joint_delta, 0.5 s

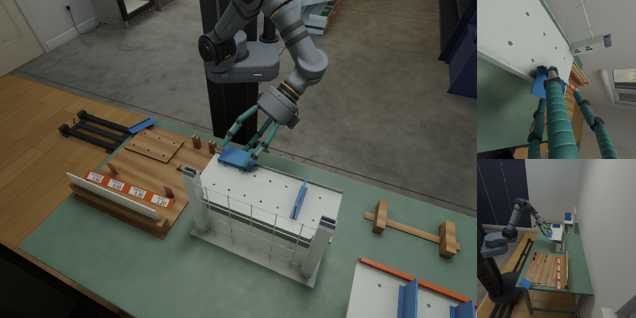R joints 15 -58 34 103 -77 82 -3, 601 21 196, 39 -66 -64, 64 -31 70, 80. Torso joints 703. Base. Camera 1125 27 768, -66 -1 -75, 2 100 -3

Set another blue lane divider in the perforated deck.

R495525493478494508464500
